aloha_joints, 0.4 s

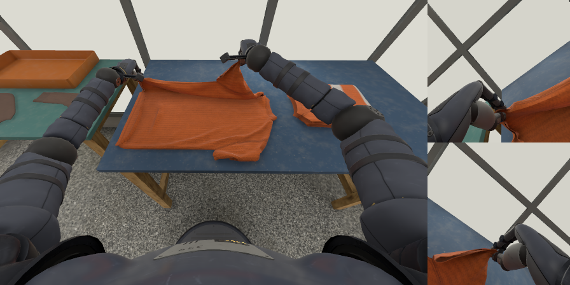R joints 74 25 -69 76 15 -55 61, 786 -123 981, 55 0 -84, 84 0 55, 0, tips 14 38 124, 25 49 125, 6 50 125, -10 43 56, -22 42 51. L joints 59 36 -45 56 39 -27 18, 814 361 893, 54 -1 -84, -84 1 -54, 0, tips 14 -34 125, 23 -47 125, 6 -49 126, -10 -43 56, -22 -42 51. Torso joints 615. Base. Head 0 55. Camera 122 0 1316, 57 0 -82, 0 -100 0
[1.027, 0.628, -0.784, 0.979, 0.678, -0.470, 0.311, 0.00, 0.014, -0.034, 0.125, 0.023, -0.047, 0.125, 0.006, -0.049, 0.126, -0.010, -0.043, 0.056, -0.022, -0.042, 0.051, 1.295, 0.434, -1.202, 1.323, 0.262, -0.958, 1.073, 0.00, 0.014, 0.038, 0.124, 0.025, 0.049, 0.125, 0.006, 0.050, 0.125, -0.010, 0.043, 0.056, -0.022, 0.042, 0.051, 0.615, 0.000, 0.000, 0.000, -0.001, 0.961]

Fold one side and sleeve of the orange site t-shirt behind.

[1.169, 0.516, -0.851, 0.700, 0.886, -0.454, 0.077, 0.00, 0.019, -0.069, 0.108, 0.018, -0.032, 0.117, 0.004, -0.031, 0.115, -0.010, -0.042, 0.056, -0.021, -0.041, 0.051, 1.417, 0.204, -1.227, 0.769, 0.486, -0.730, 0.838, 0.00, 0.019, 0.073, 0.107, 0.018, 0.033, 0.117, 0.004, 0.034, 0.115, -0.010, 0.042, 0.056, -0.021, 0.041, 0.051, 0.616, 0.000, 0.000, 0.000, -0.001, 0.961]
